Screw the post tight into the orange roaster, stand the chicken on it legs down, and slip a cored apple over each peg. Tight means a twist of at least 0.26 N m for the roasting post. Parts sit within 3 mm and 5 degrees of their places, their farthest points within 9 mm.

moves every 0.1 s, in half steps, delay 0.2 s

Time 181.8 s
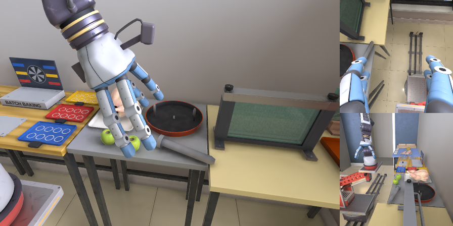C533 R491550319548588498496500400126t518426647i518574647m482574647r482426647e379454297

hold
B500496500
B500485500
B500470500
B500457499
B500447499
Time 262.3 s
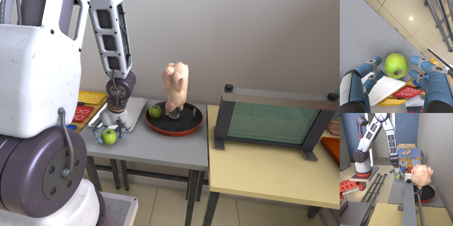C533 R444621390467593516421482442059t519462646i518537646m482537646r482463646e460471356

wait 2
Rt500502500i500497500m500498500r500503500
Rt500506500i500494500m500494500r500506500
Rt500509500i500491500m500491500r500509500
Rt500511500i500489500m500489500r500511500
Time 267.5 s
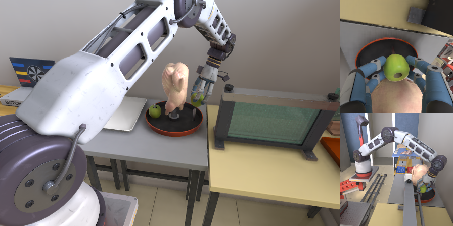C533 R533601432469593481507482402041t519471646i518528646m482530646r482471646e502506373

hold
R494510495
R488522492
R491526496
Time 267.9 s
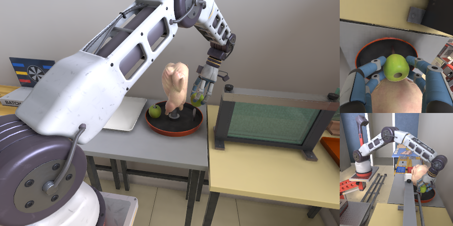C533 R533601432469593480507482402041t519471646i518528646m482530646r482471646e502507373

R498526499t499510497i501489497m501487497
R500530500
R500534500
R500540500
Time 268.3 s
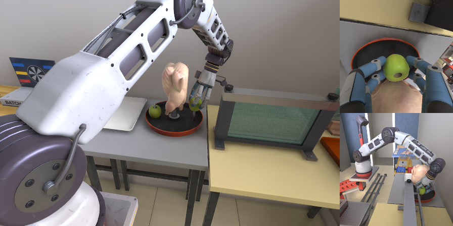C533 R531607431469593480507482402041t519471646i518528646m482530646r482471646e502507373

R500542500
R500542500
R500540500
R500532500
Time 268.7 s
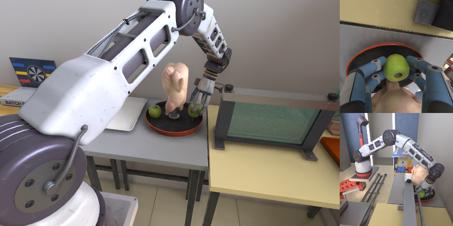C533 R531614431469593480507482402041t518471646i518528646m482530646r482471646e503511375

R500520500
R500510500
hold
hold
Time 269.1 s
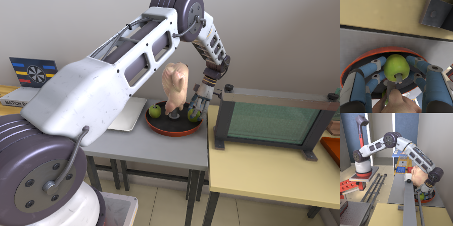C533 R531621431469593480507482402041t518471646i518529646m482530646r482471646e504515376

Rt500504499i500494499m500493499r500507499
Rt500499500i500499500m500499500r500500501
Ri500501500m500501500r500499500
hold
Rt500499500i500501500r500499500
Rm500501500r500499500
Rt500495500i500504500m500504500r500496500
Rt500496500r500495500
Rm500502500r500497500
Ri500502500
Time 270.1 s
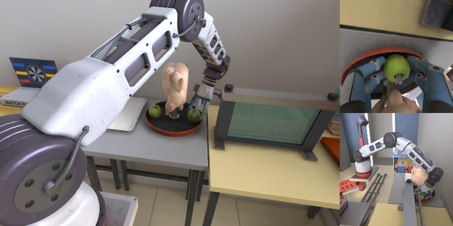C533 R531621431469593480507482402047t518468646i518532646m482534646r482468646e504515376

Rr500499500
Rt500499500
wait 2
R505476502
R508448506
R514422508
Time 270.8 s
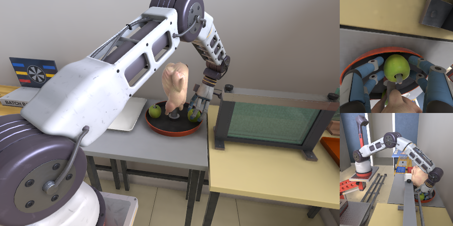C533 R531621431469593480507482402054t518465646i518535646m482536646r482465646e504515376

R516408509
R515396505
R510396498
R507394494
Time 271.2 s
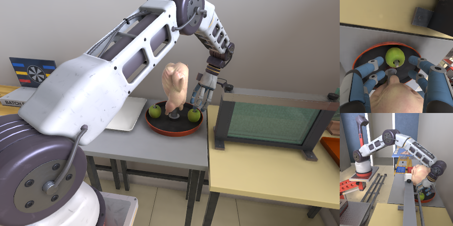C533 R534606432469593481507482402054t518465646i518535646m482536646r482465646e503510374

R505394494
R504394491
R505394489
R504396486
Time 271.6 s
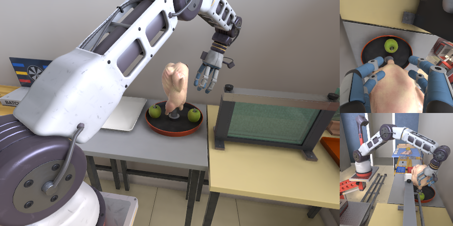C533 R536583431469593481507482402054t518465646i518535646m482536646r482465646e501501369

R504398482
R502398477
R501398472
R500400471
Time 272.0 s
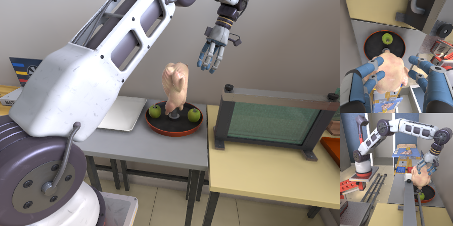C533 R536564429469593481507482402054t518465646i518535646m482536646r482465646e500495365

R501408474
R501428478
R500452485
R500476491
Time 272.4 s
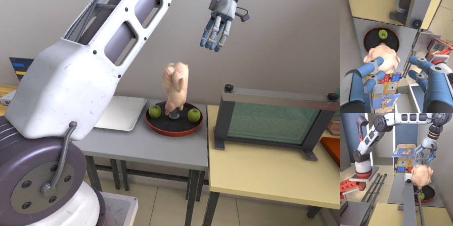C533 R536542423469593481507482402054t518465646i518535646m482536646r482465646e498489360

hold
R500500500
hold
hold
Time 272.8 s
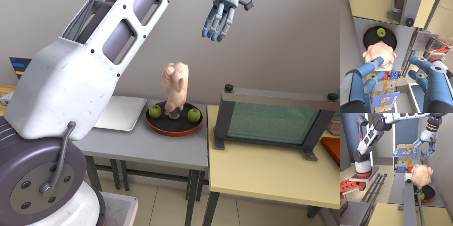C533 R536533420469593481507482402054t518465646i518535646m482536646r482465646e498488359

hold
hold
hold
hold
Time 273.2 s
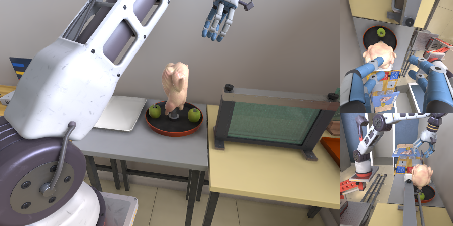C533 R536533420469593480507482402054t518465646i518535646m482536646r482465646e498488359

hold
hold
hold
hold
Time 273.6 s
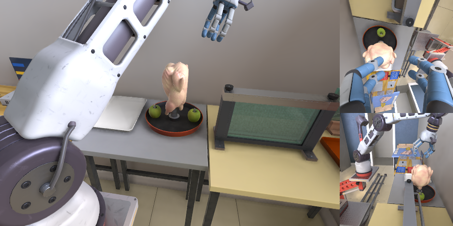C533 R536533420469593480507482402054t518465646i518535646m482536646r482465646e498488359

done
